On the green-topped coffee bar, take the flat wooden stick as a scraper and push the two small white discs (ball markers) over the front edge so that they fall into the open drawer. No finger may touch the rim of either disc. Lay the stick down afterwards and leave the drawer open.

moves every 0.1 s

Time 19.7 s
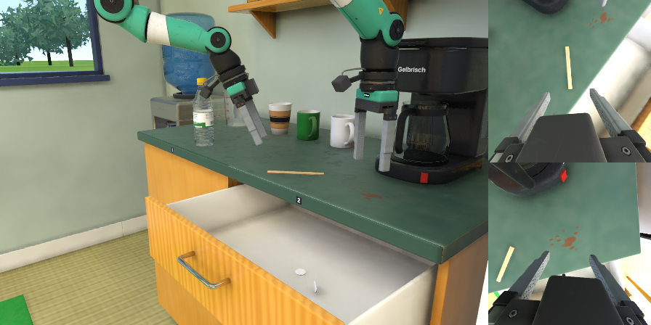C516 R562554432500600500526500403080e525449411 L510550477541591493483500402080e428471477

done
